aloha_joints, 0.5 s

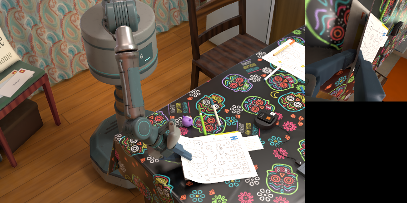R joints 29 73 67 54 56 -39, 701 -184 36, 32 59 -74, 36 65 67, 1. Torso joints 232. Camera 1455 -812 1228, -61 41 -68, 60 80 -6
[0.509, 1.266, 1.168, 0.945, 0.972, -0.674, 0.02, 0.232]

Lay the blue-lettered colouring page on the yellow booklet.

[0.511, 1.266, 1.166, 0.944, 0.975, -0.672, 0.14, 0.232]
